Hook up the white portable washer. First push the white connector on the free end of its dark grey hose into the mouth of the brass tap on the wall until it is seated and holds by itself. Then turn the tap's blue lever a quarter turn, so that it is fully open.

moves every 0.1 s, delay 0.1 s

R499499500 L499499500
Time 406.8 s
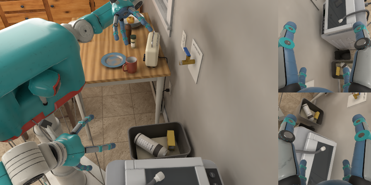C544 R462634337538565566593477470126t500427623i572500623m500572623r428500623e379627280 L494598426542562433421489440126t500573623i573500623m500427623r427500623e489603520

hold
L497499499499501502500
L494500495497502506500
L491501491495504510500
L487502488493506514500
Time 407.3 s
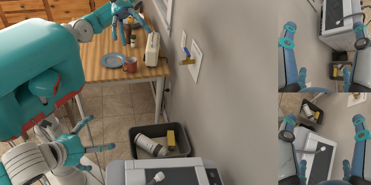C544 R462634337538565566593477470126t500427623i572500623m500572623r428500623e379627280 L493598425539562432420485441126t500573623i573500623m500427623r427500623e489604520

L484501486491507518500
L480498484490507522500
L476495482488508526500
L474490481487509531500
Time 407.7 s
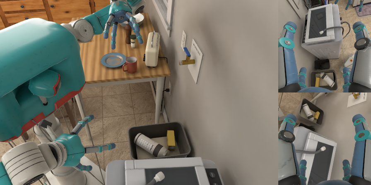C544 R462634337538565566593477470126t500427623i572500623m500572623r428500623e379627280 L485599417512559420425453454126t500573623i573500623m500427623r427500623e491607519

L474485481486510536500
Re500500500 L475478482485510540500e510518489
L477471483485509545500e510519489
L483464485486509550500e511520485
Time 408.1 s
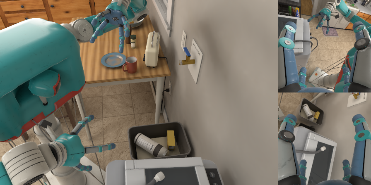C544 R462634337538565566593477470126t500427623i572500623m500572623r428500623e379627280 L474593410478540411452416474126t500573623i573500623m500427623r427500623e496614515

L493460487488509553500e511520485
R500499501 L505458487489509557500e511521481
L518459486492508560500e511522481
L532463484495508563500e510520479
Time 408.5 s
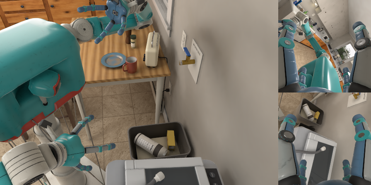C544 R462634337538565566593477470126t500427623i572500623m500572623r428500623e379627280 L472573403452487413536407494126t500573623i573500623m500427623r427500623e500622508

L544473479497507565500e510521476
L554487473501507567500
L560504465505507568500
L561523458509506568500
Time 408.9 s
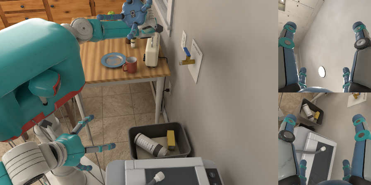C544 R463634337538565566593477470126t500427623i572500623m500572623r428500623e379627280 L493564392478448417597479488126t500573623i573500623m500427623r427500623e505630498

L555543451513505567500e507515471
L544562444517506568500
L528574436520508568500
L510572435521509563500e510494459
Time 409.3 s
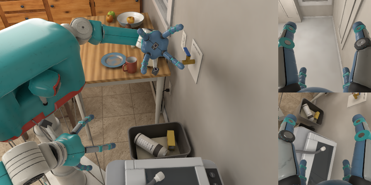C544 R463634337538565566593477470126t500427623i572500623m500572623r428500623e379627281 L516586370519466408567573487126t500573623i573500623m500427623r427500623e508637485

L495567440521507558500e510482459
L488564449521502553500e509477462
L483564457522498548500e506478460
L481563467524494543500e504477463
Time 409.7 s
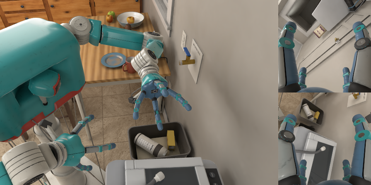C544 R463634337538565566593477470126t500427623i572500623m500572623r428500623e379627280 L515614348522508403497600508126t500573623i573500623m500427623r427500623e512633467

L481559477524490538500e502475466
L483555487524486533500e500474468
L486549495523484527500e498477471
L490543501522483522500e496477471
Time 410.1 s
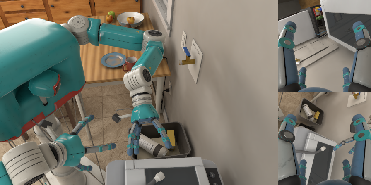C544 R463634337538565566593477470126t500427623i572500623m500572623r428500623e379627281 L507644337518556419437570534126t500573623i573500623m500427623r427500623e512623452

L493536505520481518500e495479474
L496529509518481514500e495480479
L498524511516482510500e495481481
Re500501500 L500518512514483507500e494483483
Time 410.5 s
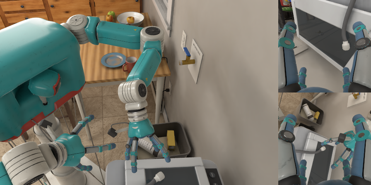C544 R463634337538565566593477470126t500427623i572500623m500572623r428500623e379627281 L504660340520580444414542529126t500573623i573500623m500427623r427500623e511614441

L502513512512485505500e495487487
L502508510509487503500e495488488
L502506508507490502500e496492491
L501503506505493501500e497493494
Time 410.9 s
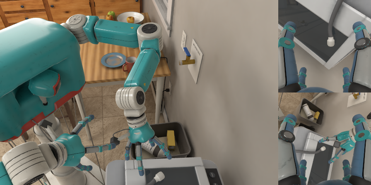C544 R463634337538565566593477470126t500427623i572500623m500572623r428500623e379627281 L506666345525589463407533515126t500573623i573500623m500427623r427500623e508608435

L500501504
L499499502501499500500
hold
hold
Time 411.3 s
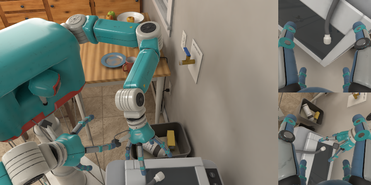C544 R463634337538565566593477470126t500427623i572500623m500572623r428500623e379627281 L506667347526591467406531512126t500573623i573500623m500427623r427500623e508606434

hold
hold
L499497501
L498497501
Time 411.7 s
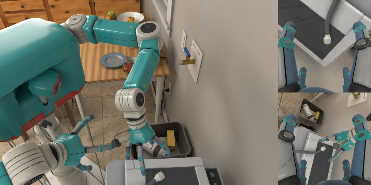C544 R463634337538565566593477470126t500427623i572500623m500572623r428500623e379627281 L506667347526591467406531512126t500573623i573500623m500427623r427500623e508606433

hold
hold
hold
L502506499t500492500i491500500m500508500r509500500
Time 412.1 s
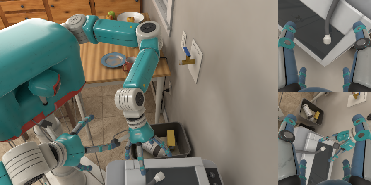C544 R463634337538565566593477470126t500427623i572500623m500572623r428500623e379627281 L506667347526591467406531512126t500573623i573500623m500427623r427500623e508606434

L504514498500499499500t500488500i488500500m500512500r512500500
L504518497t500489500i489500500m500511500r511500500
L504517496t500491499i490500499m500510499r510500499
L504517497t500494500i489500500m500511500r511500500
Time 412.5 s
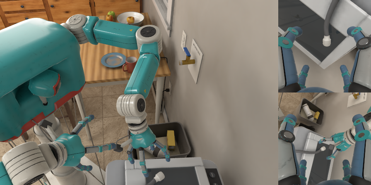C544 R463634337538565566593477470126t500427623i572500623m500572623r428500623e379627281 L507673346527591468406532511108t500561623i561500623m500439623r439500623e507609432

L505517497500500499500t500495500i489500500m500511500r511500500
L505518497500499499500t500495500i488500500m500512500r512500500
L504517497500499499500t500494500i488500500m500512500r512500500
L504516497t500492500i488500500m500512500r512500500
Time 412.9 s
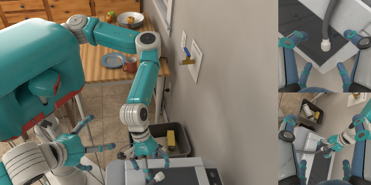C544 R463634337538565566593477470126t500427623i572500623m500572623r428500623e379627281 L510681344528591468406533510088t500554623i548500623m500452623r452500623e507614430

L504514497t500491500i489500500m500511500r511500500e497507494
L503511497t500491500i495500500m500505500r505500500
L502509497t500492500i495500500m500505500r505500500
L502509497t500496500i498500500m500502500r502500500
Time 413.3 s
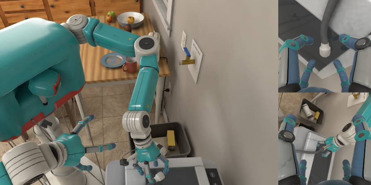C544 R463634337538565566593477470126t500427623i572500623m500572623r428500623e379627281 L511688343528590468406533510068t500544623i537500623m500463623r463500623e505617428

L503508497t500491498i484500496m500516496r516500496
L503508497t500497500i499500500m500501500r501500500
L502507497t500495500
L501504499
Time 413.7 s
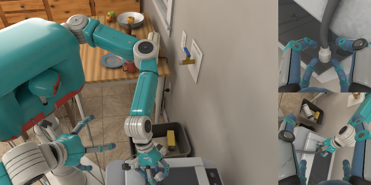C544 R463634337538565566593477470126t500427623i572500623m500572623r428500623e379627281 L513692341528590468406533510053t500536622i530500622m500470622r470500622e504620427

L499501500
Lt500501501m500499500
hold
Lt500497501i495500500m500505500r505500500
L500501500t500496501
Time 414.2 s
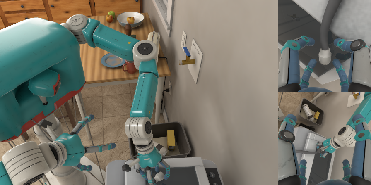C544 R463634337538565566593477470126t500427623i572500623m500572623r428500623e379627281 L513692341528590468406533511054t500533623i534500623m500465623r466500623e504621426

L500502500t500495500i495500500m500505500r505500500
L500502500t500495500i495500500m500505500r505500500
L500503500t500495500i495500500m500505500r505500500
Lt500496500i495500500m500505500r505500500
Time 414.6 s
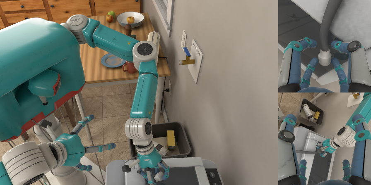C544 R462634337538565566593477470126t500427623i572500623m500572623r428500623e379627281 L513693340528590468406533510041t500526623i528500623m500471623r471500623e504622426

L500502501t500497501i495500500m500503500r506500500
Lt500497501i495500500m500500499r500500499
Lt500497501i495500500
Lt500496501i494500500r499500500
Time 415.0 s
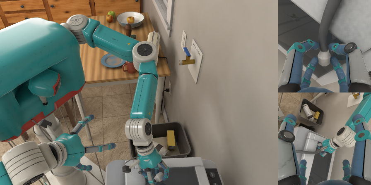C544 R462634337538565566593477470126t500427623i572500623m500572623r428500623e379627281 L513694340528590468406533510034t500520623i523500623m500472623r474500623e503622426

Lt500496500
Lt500495500i493500499m500499500
Lt500494499i492500499
Lr499500500
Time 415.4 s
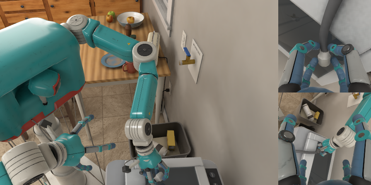C544 R462634337538565566593477470126t500427623i572500623m500572623r428500623e379627281 L513694340528590468406533511032t500517624i521500624m500471623r473500623e503622426

Lt500492496i487500494m500510497r510500496
Lt500479488i469500481m500529487r529500486
Lt500469477i457500464m500542472r541500471
L500500501t500467473i455500458m500544467r542500467
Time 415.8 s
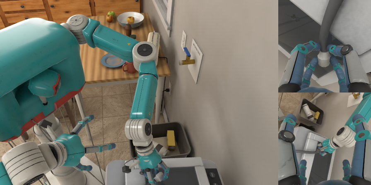C544 R462634337538565566593477470126t500427623i572500623m500572623r428500623e379627281 L513694340528590468406533511028t500515623i519500624m500473622r477500622e503622426

Li457500460
Lt500469474m500543468
hold
hold
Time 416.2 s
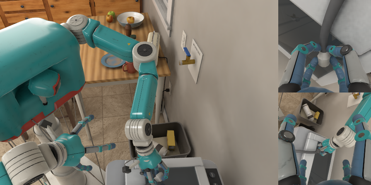C544 R462634337538565566593477470126t500427623i572500623m500572623r428500623e379627281 L513694340528590468406533510026t500513623i517500623m500474622r478500622e503622426

L500487504
L501475508
L501466513500500499500t500471477i459500464m500541471r539500470
L501467519501501499500t500473480i462500469m500538475r536500475e510476518
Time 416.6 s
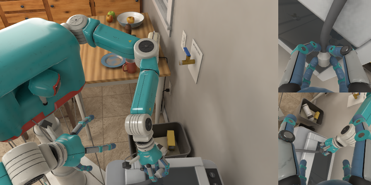C544 R463634337538565566593477470126t500427623i572500623m500572623r428500623e379627281 L513688342528590468406533510026t500513623i517500623m500474622r478500622e505620427

L502472529502502499500t500475483i464500473m500535479r533500479e512476525
L503480540504503499500t500473480i461500468m500538475r537500474
L504488548505503498500t500470476i458500462m500542470r540500469
L504493552504504498500t500469475i457500460m500543468r541500467
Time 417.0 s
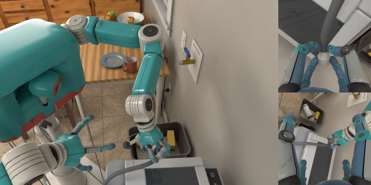C544 R463634337538565566593477470126t500427623i572500623m500572623r428500623e379628280 L514678356529591471407535515026t500513623i517500623m500474622r478500622e510611438

L504497554505504498500
L504497554505504498500e505488544
L504497554505504498500e502487544
L505497554505504498500e499488545
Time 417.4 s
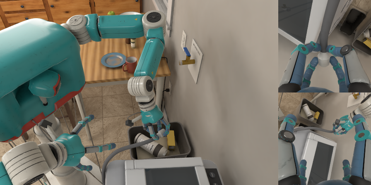C544 R463634337538565566593477470126t500427623i572500623m500572623r428500623e379627280 L516677376531592474409536521026t500513623i517500623m500474622r478500622e513606457

L504498554505504499500
L504498554505504500500
L504498554505504500500
L504498554505504500500
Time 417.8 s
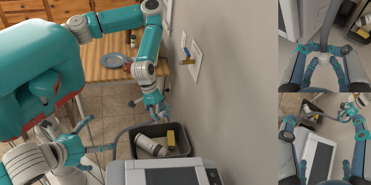C544 R463634337538565566593477470126t500427623i572500623m500572623r428500623e379627281 L518676402531593479412536530026t500513623i517500623m500474622r478500622e512602477

L504498554505504501500
L504499554505504502500
L505499553505505503500
L505500553505504503500
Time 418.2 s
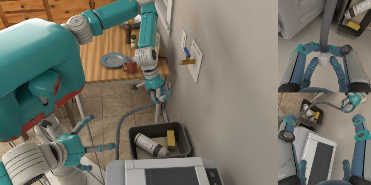C544 R463634337538565566593477470126t500427623i572500623m500572623r428500623e379627281 L520676425528595484413532538026t500513623i517500623m500474622r478500622e504598498

L505500553505504504500
L504500553506504505500
L505500554506504505500
L505501554505504505500
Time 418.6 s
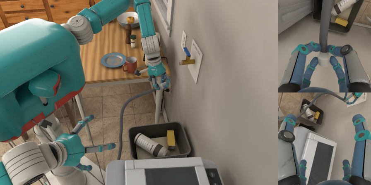C544 R463634337538565566593477470126t500427623i572500623m500572623r428500623e379627281 L522677448521597490414523545026t500513623i517500623m500474622r478500622e492595514

L505502554505504506500
L505502553506505507500
L505502553506505507500
L506502554506504507500t500469474
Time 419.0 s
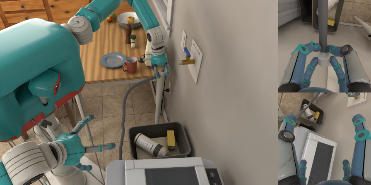C544 R462634337538565566593477470126t500427623i572500623m500572623r428500623e379627281 L524678471512599497415512551026t500514623i517500623m500474622r478500622e481591524

L507502552506504506500
L509503548505504506500
L514503539504504505500
L518504529503503503500
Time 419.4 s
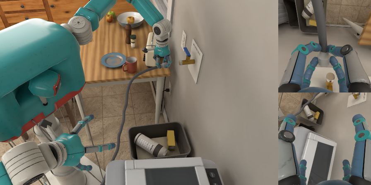C544 R462634337538565566593477470126t500427623i572500623m500572623r428500623e379627281 L526679490503600503417501555026t500514623i517500623m500474622r478500622e475590527

L522504519502502502500
L524504513
L521503508501501500500
L516502505
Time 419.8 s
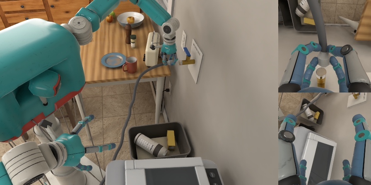C544 R463634337538565566593477470126t500427623i572500623m500572623r428500623e379627280 L536682500500600505418497557026t500514623i517500623m500474622r478500622e479592525

L509500502
hold
hold
L499498501
hold
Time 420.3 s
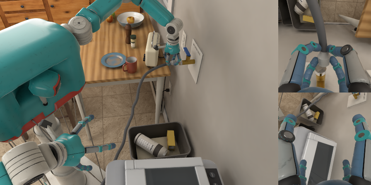C544 R462634337538565566593477470126t500427623i572500623m500572623r428500623e379627281 L540682501500600506418497557026t500514623i517500623m500474622r478500622e482593523

hold
L502499498500501501500
L504499495500502501500
L504498496500502501500
L501498499
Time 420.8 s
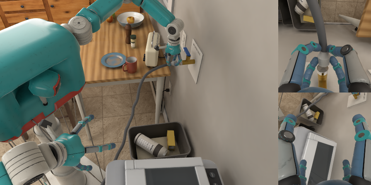C544 R463634337538565566593477470126t500427623i572500623m500572623r428500623e379627281 L541683499500600506419496558026t500514623i517500623m500474622r478500622e483594522

hold
hold
hold
hold
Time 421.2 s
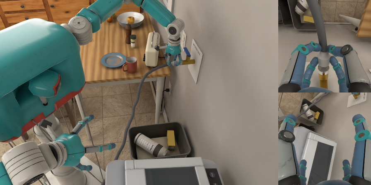C544 R463634337538565566593477470126t500427623i572500623m500572623r428500623e379627281 L541683499499600506419496558026t500514623i517500623m500474622r478500622e484594522

hold
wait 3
L502498501500500501500
L504498501
L506498501
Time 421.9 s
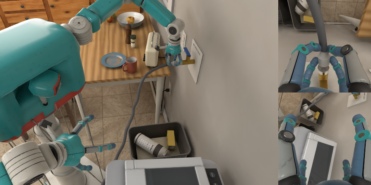C544 R462634337538565566593477470126t500427623i572500623m500572623r428500623e379627281 L541682499499600506418496558026t500514623i517500623m500474622r478500622e484594522

L506498501500501501500
L504499501
L504499501
L504499501
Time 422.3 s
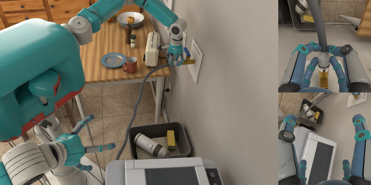C544 R463634337538565566593477470126t500427623i572500623m500572623r428500623e379627281 L544682499498600506419495558026t500514623i517500623m500474622r478500622e486595521

L505498501
L507498502
L509499502
L510499502
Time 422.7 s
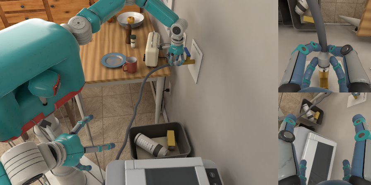C544 R462634337538565566592477470126t500427623i572500623m500572623r428500623e379627281 L544682499497600506419494558026t500514623i517500623m500474622r478500622e487595520

L512499502
L514499503
L502500501500500500500
L501500501500500499500
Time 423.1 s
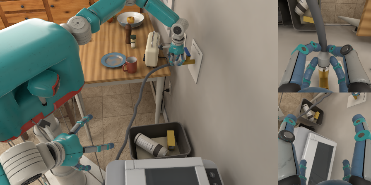C544 R462634337538565566592476470126t500427623i572500623m500572623r428500623e379627281 L544682500496600506419493558026t500514623i517500623m500474622r478500622e488596519

hold
hold
hold
hold
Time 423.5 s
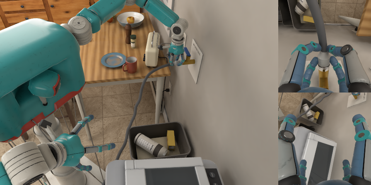C544 R462634337538565566593477470126t500427623i572500623m500572623r428500623e379627280 L544682500497600506419494558026t500514623i517500623m500474622r478500622e487595520

L500499501500501499500
L498499500
L497499500
L496499500500500500500
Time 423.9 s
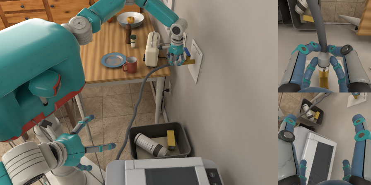C544 R463634337538565566593477470126t500427623i572500623m500572623r428500623e379627281 L544682499498600506419495558026t500514623i517500623m500474622r478500622e486595520

L495499500
hold
hold
L499498500500500500500
hold
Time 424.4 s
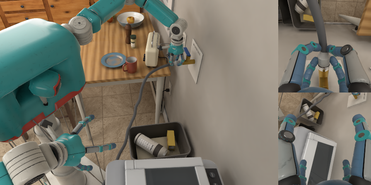C544 R463634337538565566593477470126t500427623i572500623m500572623r428500623e379627280 L544682499498600506418495557026t500514623i517500623m500474622r478500622e486595521

hold
L498498501500501500500
Lt500471477i460500464m500541471r539500470
L497499500499500500500t500485489i474500482m500528485r526500485
L497499500499500501500t500508499i502500497m500505498r502500498
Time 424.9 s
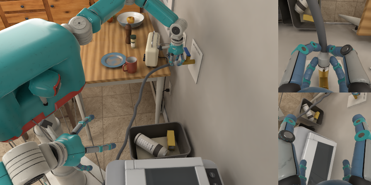C544 R463634337538565566593477470126t500427623i572500623m500572623r428500623e379627281 L544682499498600506418495558026t500514623i517500623m500474622r478500622e486595521

Lt500520501i517500500m500492501r488500501
Lt500521501i518500500m500490501r487500501
L497499501i518500500m500490501r487500501
Lt500506500i507500500m500495501r494500501
